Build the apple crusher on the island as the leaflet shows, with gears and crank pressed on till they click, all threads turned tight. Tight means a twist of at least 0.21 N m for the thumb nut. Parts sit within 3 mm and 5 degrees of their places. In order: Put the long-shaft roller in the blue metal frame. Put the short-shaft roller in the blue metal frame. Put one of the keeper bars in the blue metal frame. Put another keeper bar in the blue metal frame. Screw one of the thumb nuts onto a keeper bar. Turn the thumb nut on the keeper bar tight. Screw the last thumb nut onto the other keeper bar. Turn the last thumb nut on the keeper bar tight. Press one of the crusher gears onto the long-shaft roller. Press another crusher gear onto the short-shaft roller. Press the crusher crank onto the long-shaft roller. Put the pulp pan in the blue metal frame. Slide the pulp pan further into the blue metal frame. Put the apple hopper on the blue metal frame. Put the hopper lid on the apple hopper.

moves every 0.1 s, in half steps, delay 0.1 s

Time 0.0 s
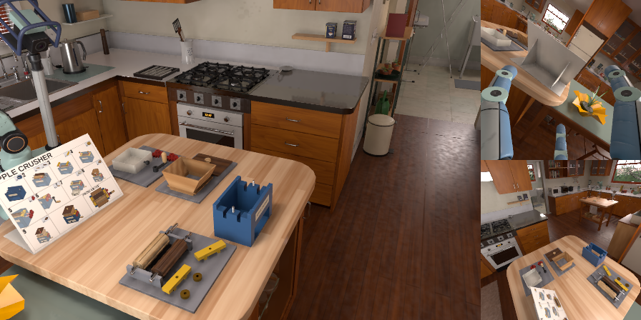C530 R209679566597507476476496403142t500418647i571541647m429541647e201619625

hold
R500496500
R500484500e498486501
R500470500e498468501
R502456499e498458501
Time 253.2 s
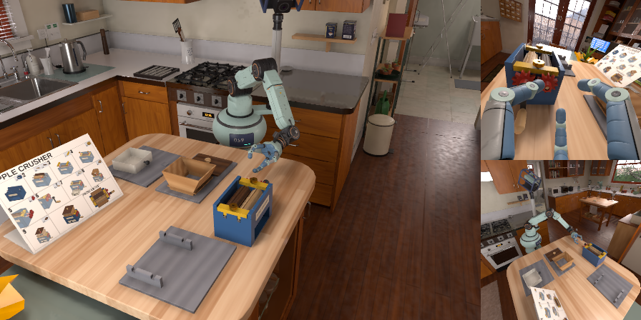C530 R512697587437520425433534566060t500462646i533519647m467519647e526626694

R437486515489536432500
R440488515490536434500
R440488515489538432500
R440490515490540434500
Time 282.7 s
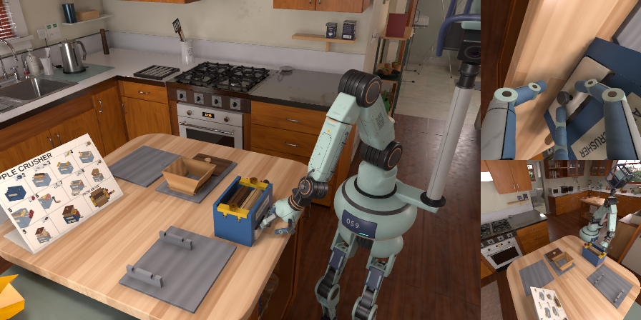C530 R527726523449582525425443534052t500466647i529517647m470517647e593598534

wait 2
R497500500
R496500501
R496500501
R497500502
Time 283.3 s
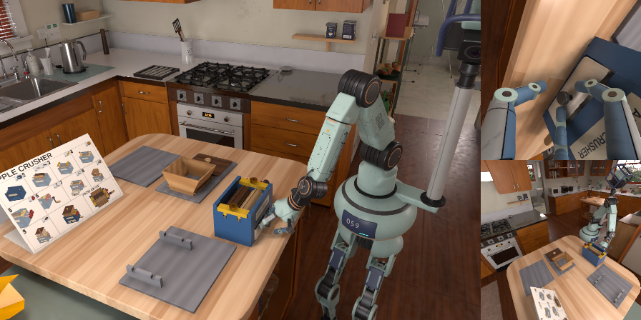C530 R526726523449582525425443534051t500466647i529517647m471517647e593598534

R495500503
R495500503m499500500
R494500502
R496500501
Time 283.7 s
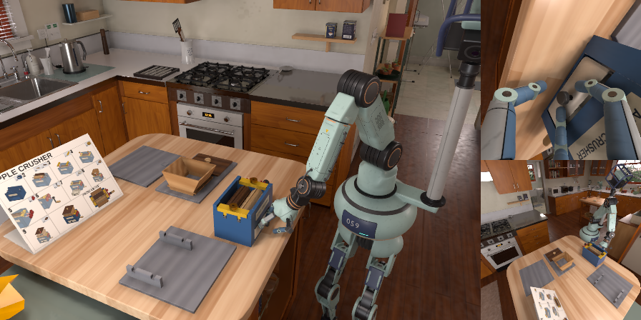C530 R525726524449582525425443534052t500466647i529517647m471517647e592598534

R497500502
R495500503
R495500503
R494500502
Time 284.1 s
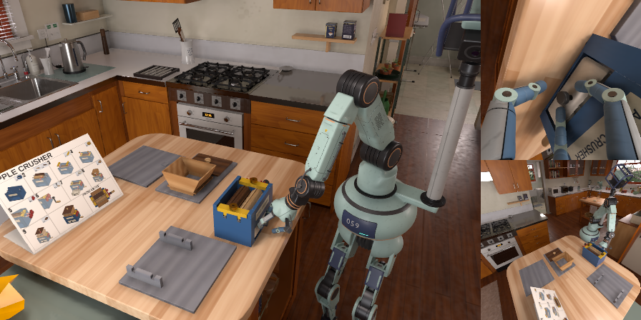C530 R525726524449582525425443534052t500466647i529516647m470516646e592598534

Ri500501500m500501500
R500500500
Ri501503500m501502500
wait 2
Ri501503500
hold
R502498499t500506499i495499500m505498500
R513488494t500502500i499501500m502500500
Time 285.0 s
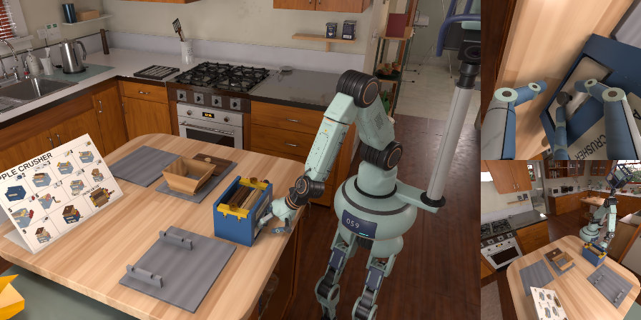C530 R525726524449582525425443534050t500467647i529516646m471517646e592598534

R526472489t500506498i493497498m507496498
R534450486t500510497i487492496m513492496
R532428487t500504500i497498500m503498500
R521400495503498498500t500502502i499499502m501499502
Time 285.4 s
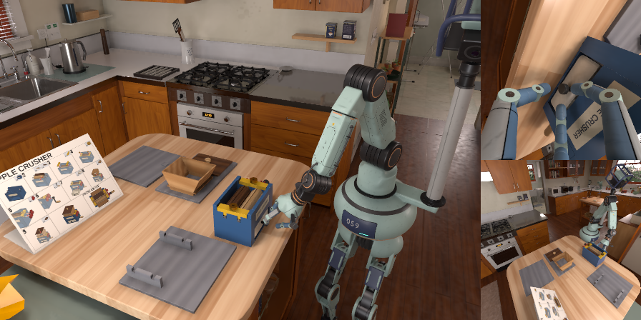C530 R530718522449582525425443534031t500475645i520512644m480512644e598594536

R508380501505498497500t500500502i501500502m499500502
R497370510507496493500t500501500m501499500
R487370519510494490500t500507497i491495496m510494496
R473378534511490485500t500503499i497499499m503498499
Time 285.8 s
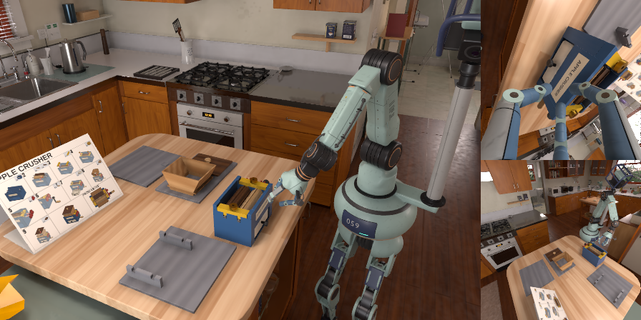C530 R531692523451583526422445529031t500476646i520512646m480511646e612585548

R459390546511484480500t500507498i493496497m508496497
R447412557506478477500t500496502i504502502m496502502
R437434564499472474500t500497501m496503502
R433458569492468479500t500496502
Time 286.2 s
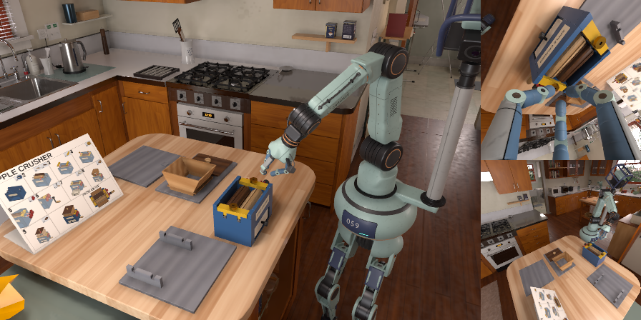C530 R522670533461589524411457516022t500479645i517509645m484509645e618582557

R431474575490464482500m497502501
R425490584492460489500
R418502589495458493500
R413516595504458495500
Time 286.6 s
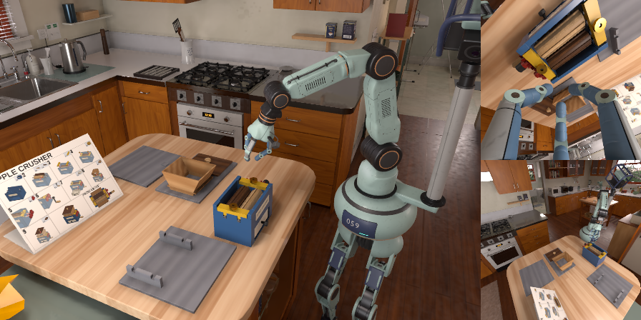C530 R504666553468595506405469490030t500477647i520511646m480512646e608584560

R412526598512458496500
R417534597517458496500
R417540597520458493500
R419546596520458491500
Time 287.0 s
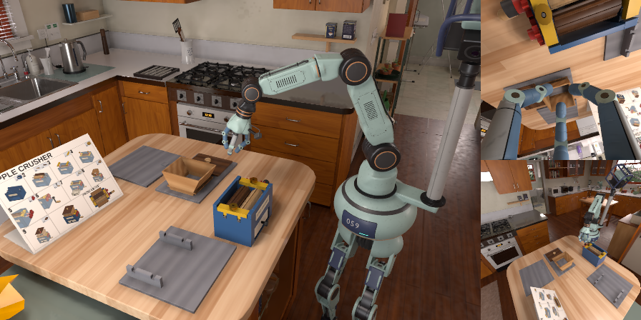C530 R489671571471595505411474463030t500477647i520511646m480512646e594589564

R419550596518456490500
R421554597511454495500
R423558596504452499500
R423560596499448506500
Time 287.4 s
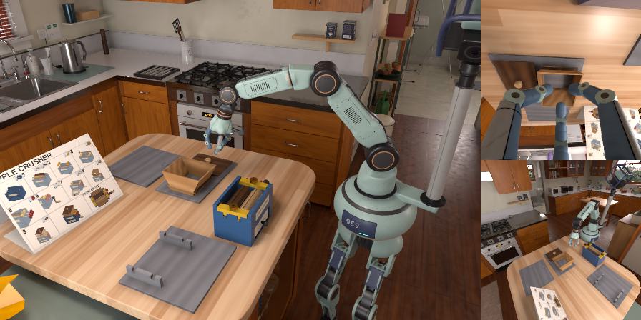C530 R470684595475597503430484431030t500477647i520511646m480512646e570606576

R425562592496448512500
R433560582497454517500
R442552567500464517500
R455540547500476514500
